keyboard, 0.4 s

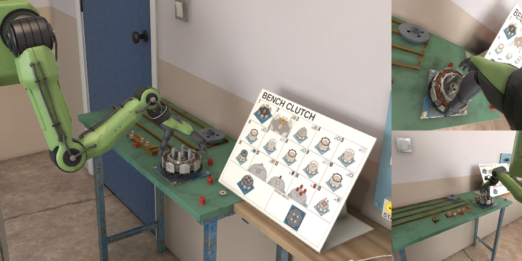R -46 773 1622, -2 100 2, 98 2 18, 96, tips 14 -15 122, 24 120 116, 4 119 119, -15 124 113. Base. Camera 844, 0 40 92, 100 -1 0

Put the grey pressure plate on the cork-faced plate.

> r4 thumb 0 -2 0 index 0 3 -2
